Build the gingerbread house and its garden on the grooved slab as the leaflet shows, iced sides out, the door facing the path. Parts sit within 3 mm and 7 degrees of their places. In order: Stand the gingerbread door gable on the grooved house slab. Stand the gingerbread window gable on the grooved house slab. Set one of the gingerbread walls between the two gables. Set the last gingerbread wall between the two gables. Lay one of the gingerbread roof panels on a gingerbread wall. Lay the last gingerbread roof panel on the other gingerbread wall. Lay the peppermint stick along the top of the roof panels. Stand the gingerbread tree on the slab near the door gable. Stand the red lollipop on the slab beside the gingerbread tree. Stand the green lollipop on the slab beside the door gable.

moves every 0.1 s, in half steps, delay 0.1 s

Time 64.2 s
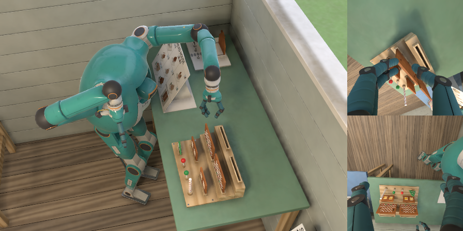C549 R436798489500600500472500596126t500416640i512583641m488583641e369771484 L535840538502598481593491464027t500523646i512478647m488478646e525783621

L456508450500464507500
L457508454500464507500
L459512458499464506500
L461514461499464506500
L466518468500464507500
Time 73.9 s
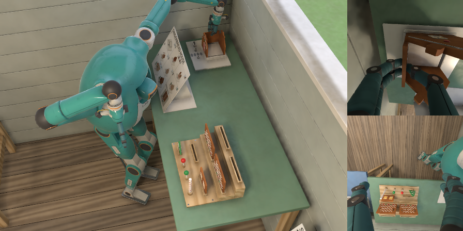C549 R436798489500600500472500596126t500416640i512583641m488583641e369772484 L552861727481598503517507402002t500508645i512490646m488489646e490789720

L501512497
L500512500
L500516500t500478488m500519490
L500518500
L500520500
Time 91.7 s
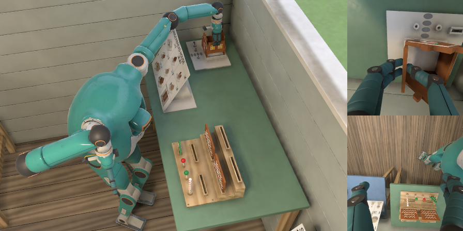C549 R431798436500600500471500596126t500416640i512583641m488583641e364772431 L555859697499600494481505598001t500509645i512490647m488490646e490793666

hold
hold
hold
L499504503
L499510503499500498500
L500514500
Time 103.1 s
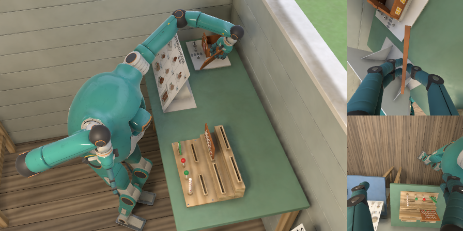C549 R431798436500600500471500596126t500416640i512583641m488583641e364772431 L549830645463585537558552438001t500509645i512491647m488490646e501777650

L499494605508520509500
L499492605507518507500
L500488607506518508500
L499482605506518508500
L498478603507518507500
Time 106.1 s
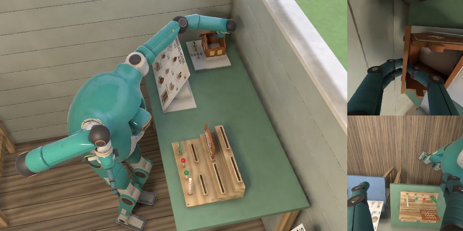C549 R431798436500600500471500596126t500416640i512583641m488583641e364771431 L555851714471567568513574434001t500509645i512491646m488490646e502792656

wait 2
L500502500t500489495i500512495m500509497
Lt500501500i500501500m500501500
Lt500502500i500499500m500499500
L501500497t500503500i500498500m500498500
L507490488t500503499i500497499m500497499
L512478475t500508500i500492499m500492499
L516466460t500516500i500483499m500482499
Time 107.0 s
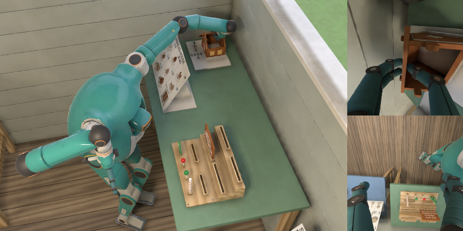C549 R431798436500600500471500596126t500416640i512583641m488583641e364771431 L556849712471567568513573433009t500513645i512487647m488486646e502791655

L515460448499502496500t500523500i500475499m500476500
L514462428497504488500t500527500i500473500m500473501
L510468408494508480500t500528500i500473500m500473500
L506476396493510476500t500528500i500474500m500472500
L503482391495510475500t500529500i500473500m500474500
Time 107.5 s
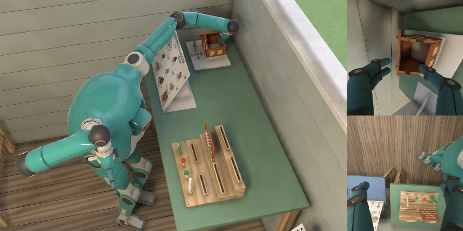C549 R431798436500600500471500596126t500416640i512583641m488583641e364771431 L560840692483572567518570430077t500547646i512453647m488452647e495784659

L503486391495510475500t500521501i500480501m500481501
L501488392492510474500
L499488392490510475500t500505500i500493500m500494500
L498488390493510476500t500505498
L498490390493510476500t500503499
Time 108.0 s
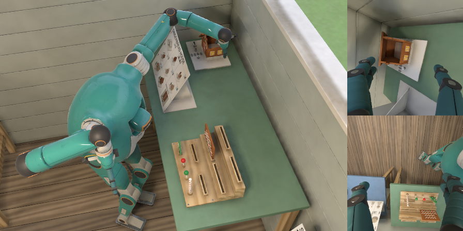C549 R431798436500600500471500596126t500416640i512583641m488583641e364771431 L560836662508577563527559424126t500573646i512427647m488428647e491782662

L495492390493510476500e507484488
L493492391493510476500
L491492392492510474500
L487496393491510477500
L486496391491510477500
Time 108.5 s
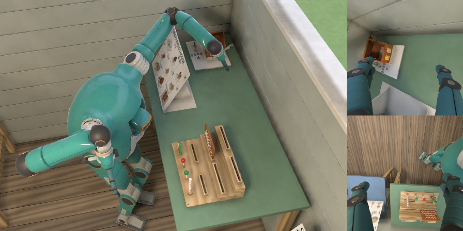C549 R431798436500600500471500596126t500416640i512583641m488583641e364771431 L559833632533576556532547418126t500576645i512426647m488426647e495779657

L484496392493510476500
L483498393493510476500e534476455
L480500393493510476500
L477502392493510476500
L475506393493510476500
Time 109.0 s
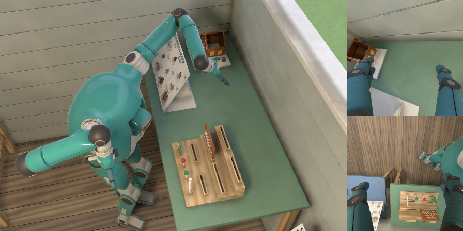C549 R431798436500600499472501596126t500416640i512583641m488583641e364771431 L554833602556568547533534412126t500576645i512426647m488426647e506774643

L474506394493510476500e547484412
L472506395494510477500e542480399
L471506394494510477500e533470385
L468508393494510477500e517456365
L466510397494510477500e500452355
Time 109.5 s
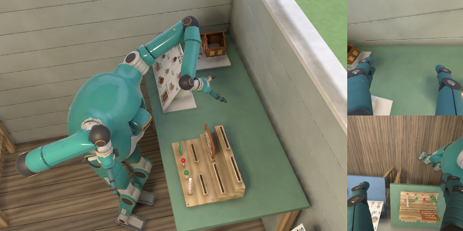C549 R431798436500600499471501596126t500416640i512583641m488583641e364772431 L547834572574556537530521407126t500576645i512426647m488426647e515766613

L466510397493510476500e486460349
L464512398494510477500e476476349
L463512397494510477500e464484352
L462516398494510477500e450494353
L462518398494510477500e439506358
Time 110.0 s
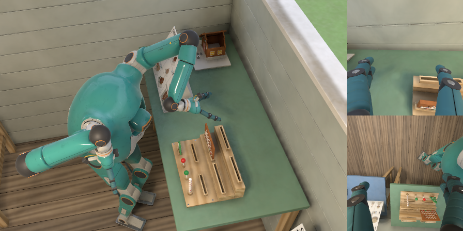C549 R431798436500600499471501596126t500416640i512583641m488583641e364771431 L537837544588539527525510404126t500576645i512426647m488426647e507760571

L462524402494510477500e436518372
L465544413494510480500e439538382
L471556430496508483500e445550399
L484570455499504491500e473562429
L497570478e491560455
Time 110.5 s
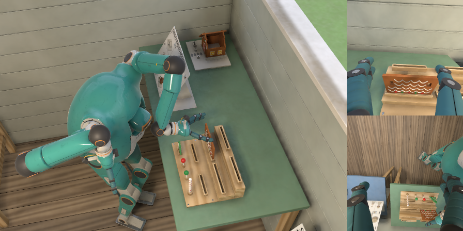C549 R431798436500600500471500596126t500416640i512583641m488583641e364772431 L528848521595523518518501402126t500576645i512426647m488426647e492772541

L502562492e502550474
L501552497
L500530500
hold
hold
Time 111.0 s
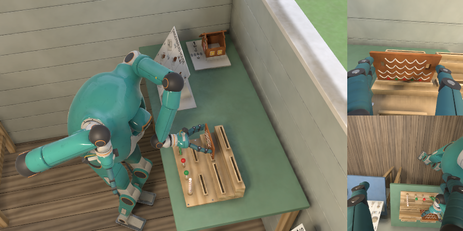C549 R431798436500600500471500596126t500416640i512583641m488583641e364771431 L528861519596523518519501402126t500576645i512426647m488426647e493781537

hold
Lt500501499i500498499m500498499
Lt500508495i500491495m500491495
Lt500518488i500481489m500481489
Lt500524483i500476484m500475484
Lt500520484i500479485m500479485
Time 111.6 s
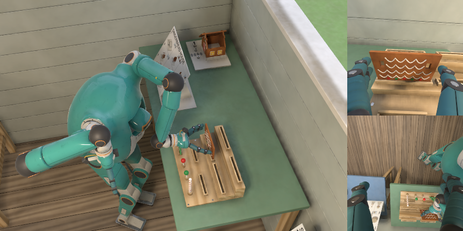C549 R431798436500600500471500596126t500416640i512583641m488583641e364771431 L528861519596523518518501402126t500587638i512414641m488415641e493781537

Lt500511490i500487490m500487490
hold
hold
hold
L513502501
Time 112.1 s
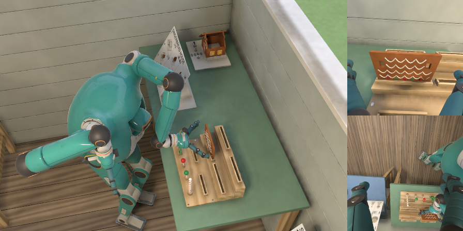C549 R431798436500600500471500596126t500416640i512583641m488583641e364771431 L528861519596523518518501402126t500601626i512398628m488398629e493781537

L525506505
L529508507497500499500
L528506505
L517504503
hold
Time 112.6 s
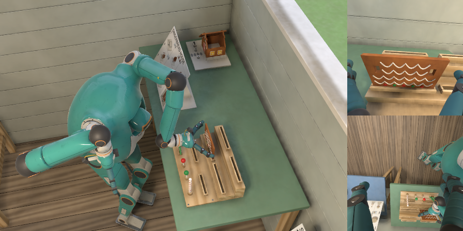C549 R431798436500600500471500596126t500416640i512583641m488583641e364771431 L534862520596523518518500402126t500602626i512398628m488398629e495782539

L500500500
hold
Lt500496504i500505503m500505503
Lt500495505i500506504m500506504
Li500506504m500506504
Lt500494505i500506503m500506503
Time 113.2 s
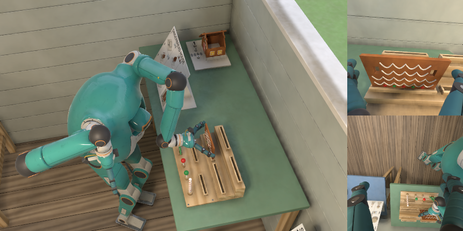C549 R431798436500600500471500596126t500416640i512583641m488583641e364771431 L534862520596523518518500402126t500598630i512403632m488403632e495782539

Lt500494505i500505503m500505503
Lt500494505i500505503m500505503
Lt500494505i500505504m500505504
Lt500494504
Lt500493504i500506504m500506504
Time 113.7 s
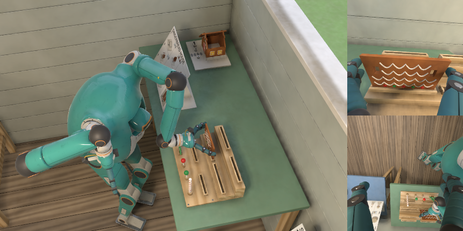C549 R431798436500600500471500596126t500416640i512583641m488583641e364771431 L534862520596523518518500402126t500589637i512410637m488411637e495782539

Lt500494504i500507504m500507504
Lt500501500i500507504m500506504
Lt500501500i500501501m500501501
Lt500496502i500503501m500502501
Lt500489505i500505502m500505502
L500498500t500487506i500507503m500507503
L500486500
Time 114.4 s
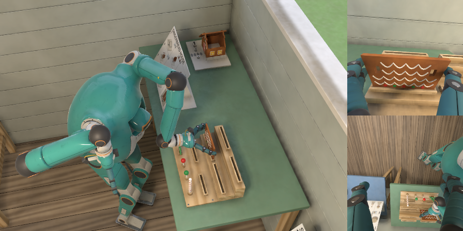C549 R431798436500600500471500596126t500416640i512583641m488583641e364771431 L534862520596523518518500402126t500586639i512415639m488415640e495782539

L500470500t500489505i500509504m500508504
L500462500
L500460500
L499456503i500508504
L502446506
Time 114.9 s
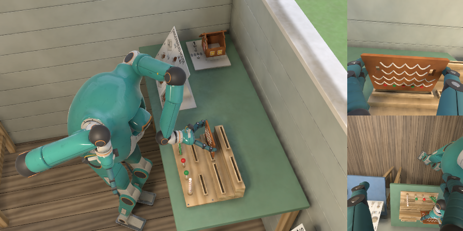C549 R431798436500600500471500596126t500416640i512583641m488583641e364771431 L534854520596523518518500402126t500584640i512415639m488416640e495773543

L506430515
L510418529500498500500
L518432555496488505500e504434563
L528456580491476508500e519448570
L536478594488472508500e528468576
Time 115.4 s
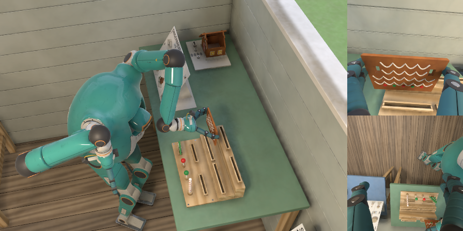C549 R431798436500600500471500596126t500416640i512583641m488583641e364771431 L538836530594526523524498403126t500584640i512415639m488416640e496757558

L536494599488474508500e531476578
L534502603488476508500e530488576
L533498601487476506500e524484581
L531508602488476508500e537504593
L533504601488476508500e537510608
